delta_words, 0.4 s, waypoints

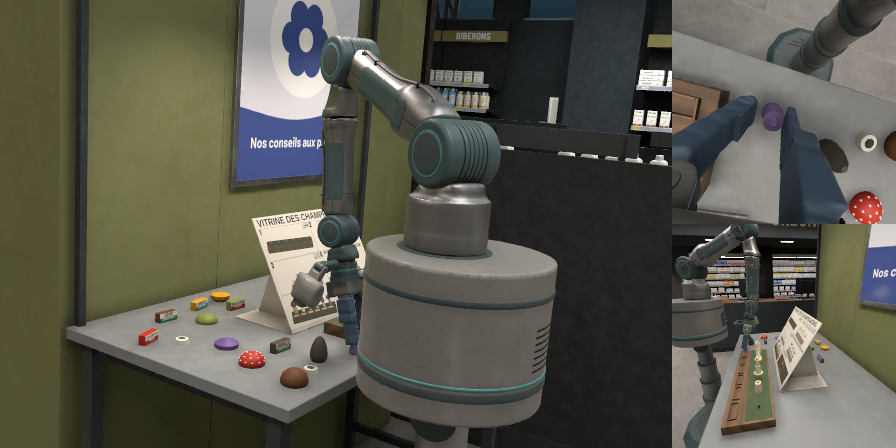R 77 531 1537, 20 96 -19, -56 -4 -83, 34. Base. Camera 569, 1 17 98, 100 -7 0

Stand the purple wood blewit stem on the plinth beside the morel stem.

R right 0 tipaway 0 close 25
